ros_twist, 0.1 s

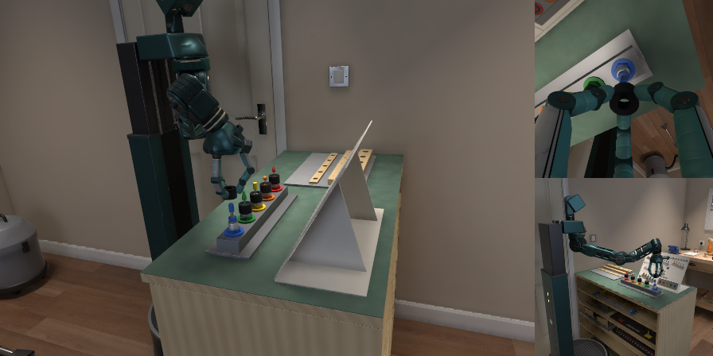R 460 -438 1020, 0 0 -100, -84 -53 0, 27, tips 0 -21 152, 19 11 151, -19 11 152. Base. Camera 905 -1141 1332, -41 85 -33, 91 42 -7

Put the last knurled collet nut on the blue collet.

twist: {linear: {x: 0.000, y: 0.006, z: -0.031}, angular: {x: 0.00, y: 0.00, z: 0.00}}
gripper: {position: 0.012}
thumb: {thumb_x: 0.000, thumb_y: 0.000, thumb_z: 0.000}
index: {index_x: 0.000, index_y: 0.000, index_z: -0.010}
middle: {middle_x: 0.000, middle_y: 0.000, middle_z: -0.010}
cmd_vel: {linear: {x: 0.000, y: 0.000}, angular: {z: 0.00}}
